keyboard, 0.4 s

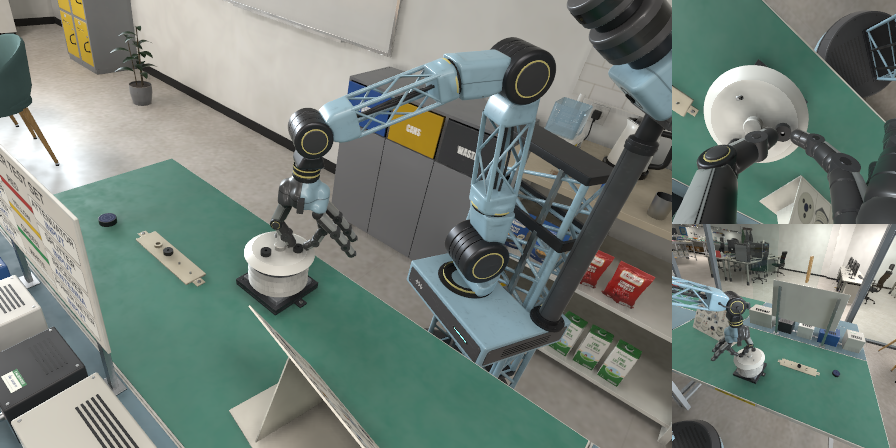R -9 666 871, -1 100 0, 100 1 -9, 15, tips 0 -20 175, 30 125 157, 0 19 178, -30 124 157. Base. Camera 826, 7 57 82, 99 -12 0

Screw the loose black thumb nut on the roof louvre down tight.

> f1 s1 k1 e34
